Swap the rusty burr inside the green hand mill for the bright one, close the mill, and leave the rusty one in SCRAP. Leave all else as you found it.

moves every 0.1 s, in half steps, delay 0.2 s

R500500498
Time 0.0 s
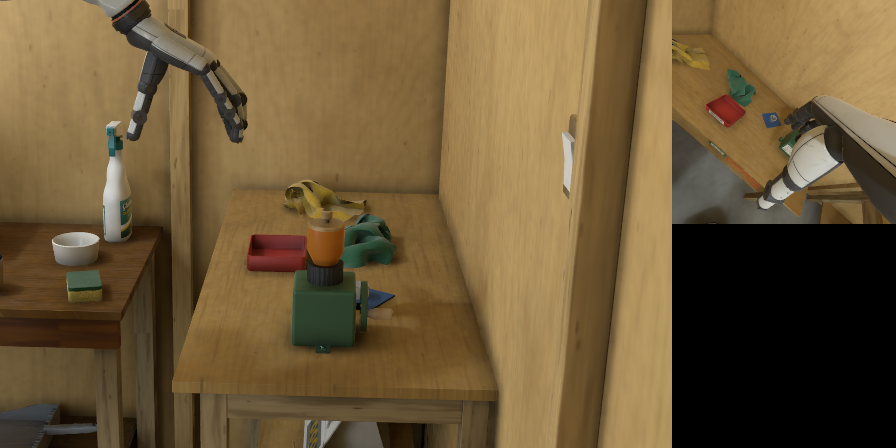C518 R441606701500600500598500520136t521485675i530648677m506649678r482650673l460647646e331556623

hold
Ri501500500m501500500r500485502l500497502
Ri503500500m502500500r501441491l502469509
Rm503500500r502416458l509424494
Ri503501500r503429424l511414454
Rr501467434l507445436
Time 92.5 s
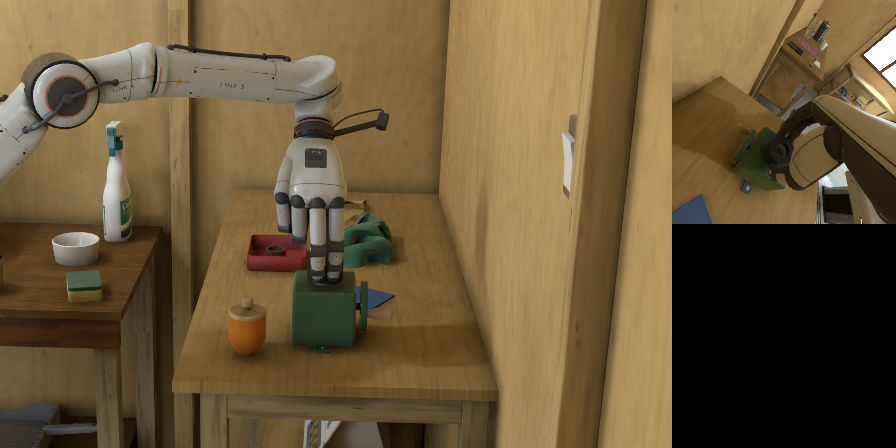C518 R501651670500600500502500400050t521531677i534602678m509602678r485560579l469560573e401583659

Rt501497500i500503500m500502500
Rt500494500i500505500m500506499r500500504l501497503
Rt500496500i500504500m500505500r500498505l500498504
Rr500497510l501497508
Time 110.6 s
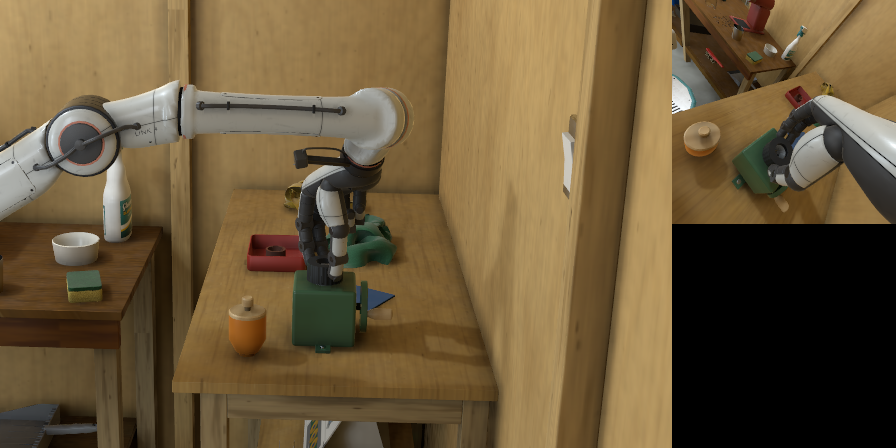C518 R501651670500600500461500592053t522528677i534603678m509602678r486558594l470556584e415594636

R496498498500556500500t502520496i499490498m500490497r499500496l501501496
R498498500500564498500r499500496
R498498500500574498500r500501496l500501497
R496498500502580496500r500501496l500501497
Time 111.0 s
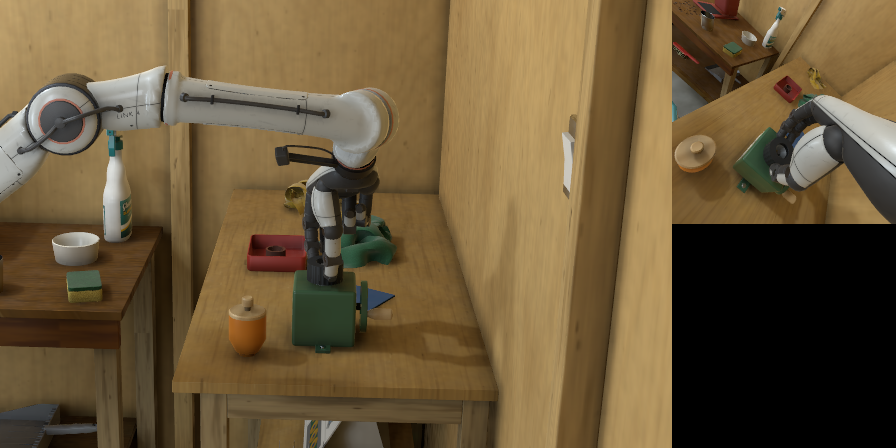C518 R501651670499600499486501599049t520531676i534602678m509602677r486558588l470557579e408584634

R496498498502578496500
R496498500500576496500t503521496m499491498r500501496l500501497
R496498500500572496500
R496498500500564496500
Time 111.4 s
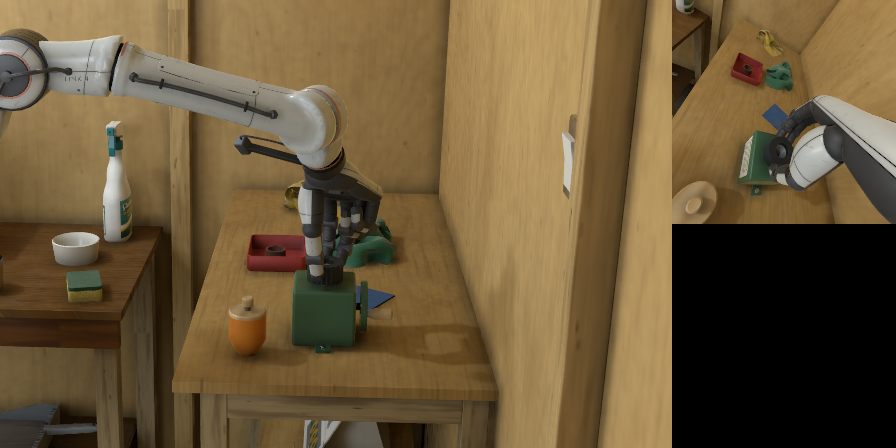C518 R501651670498600500542501591049t520531676i534602678m509601677r486558583l469558575e391569634

R496498500500556496500r499502498l500501499
R496498500498552498500
R496498500498550498500
R496498500498548498500
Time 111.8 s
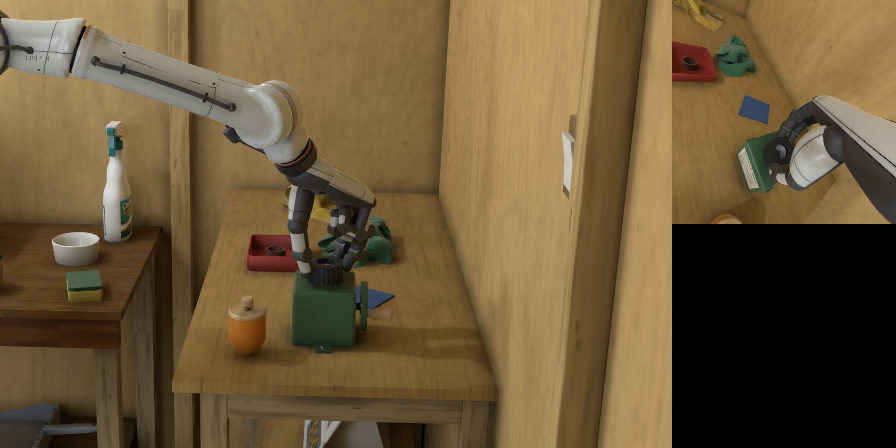C518 R501651670499600501580500560049t521531676i534602678m508601678r486559580l469559573e378562636

R496498500498546498500
R498498502498544498500
R498498502500546500500
R498498500500548500500
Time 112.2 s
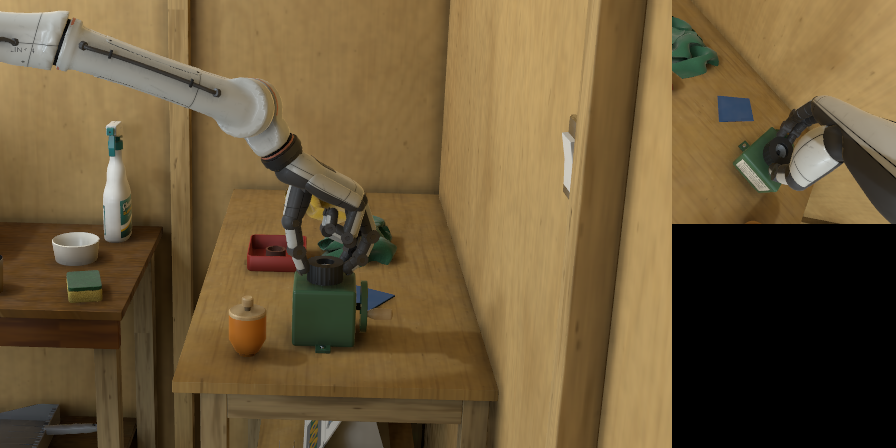C518 R501651670499600500596501527049t521531676i534602678m508602678r486560579l469560572e372560638

R498498500498550498500
R498498502498552498500
R498498502498554500500
R498498500498562500500
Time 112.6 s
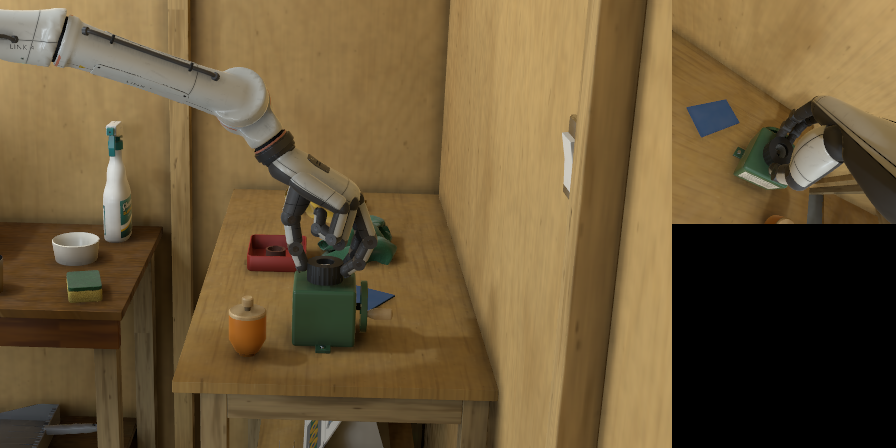C518 R501651670499600501600501491049t521531676i534602678m508602678r486560579l469560572e371560640

R498498500498578500500
R498498500498586500500
R500498500498586502500
R500498500498586502500
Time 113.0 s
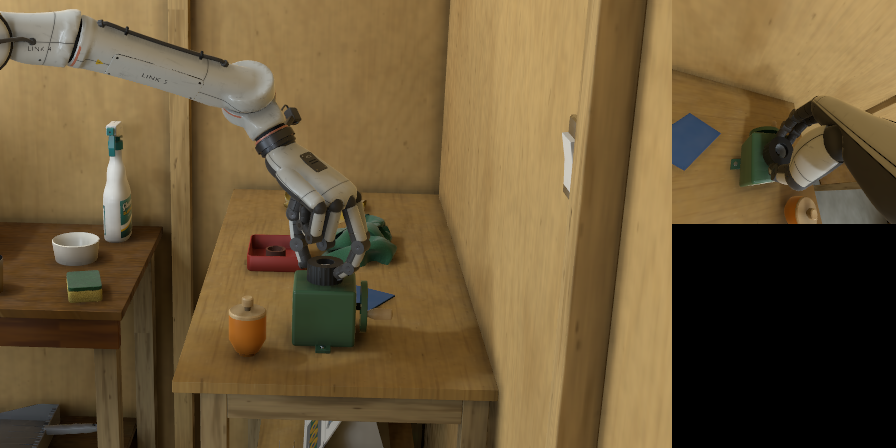C518 R501651670500600501583501445049t521531676i534602678m508601678r486560579l469560572e376563646

R500498500498580502500
R500498498498574502500
R500498498498566502500t502515497i499492498m500493498
R498498498500542500500t501505499i500497499m500498499
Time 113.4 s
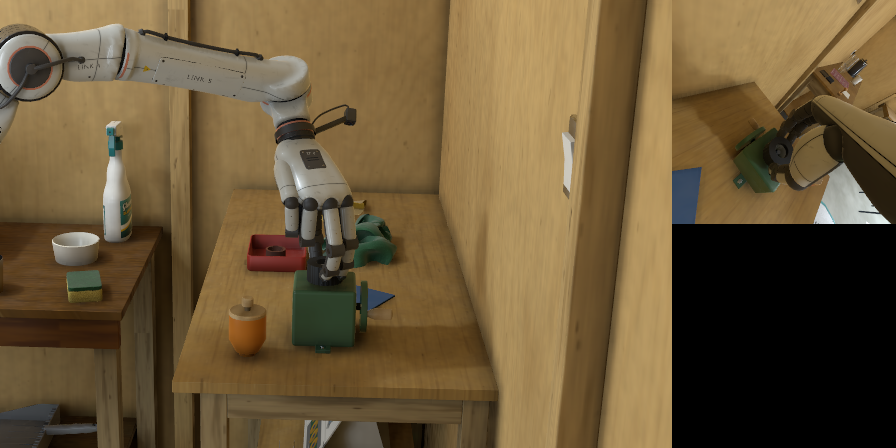C518 R501651670500600501533500406049t521531676i534602678m508601678r486560579l469560572e391573655

R498498498500516500500t500499500i500501500m500501500
Rt500499500i500501500m500501500
Rt500499500i500502500m500502500
Rt500498500i500502500m500502500
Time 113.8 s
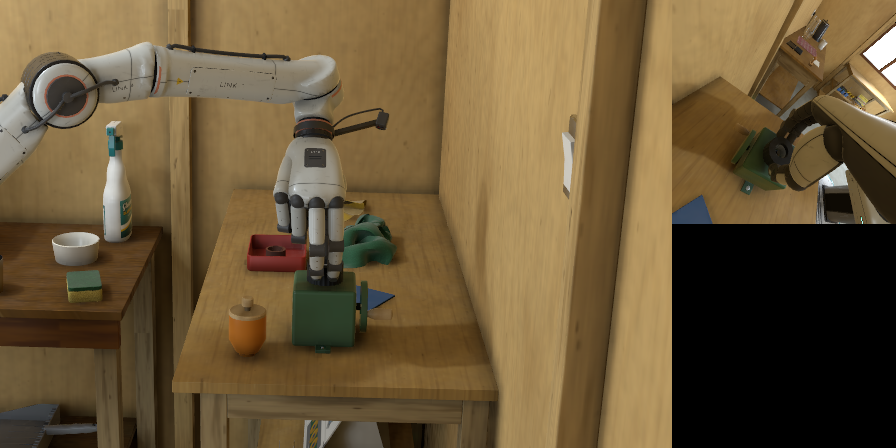C518 R501651670500600500501500400051t521530676i534603678m508602678r486560579l469560572e401583659

Rt500494500i500506500m500506500r500499502l500499502
Ri500504500r501496504l500500504
Rt500497500r500498509l501498505
R498498498500496500500i499500500r500499506l502497508
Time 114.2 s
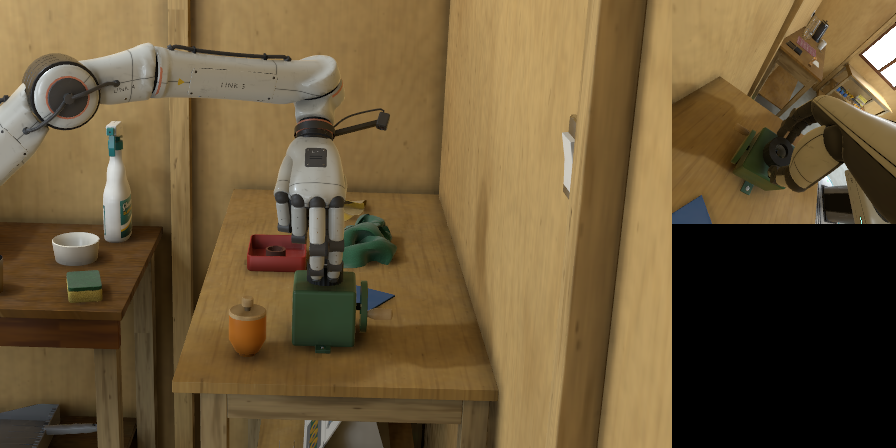C518 R501651670500600500502500400060t521525677i534608678m508607678r486560581l468559573e401583660

R498498498500470500500r500500504l501498505
R498496498500442500500r500500503
R498494500500430500500r500500503l500500503
R498496500500424498500r500500503
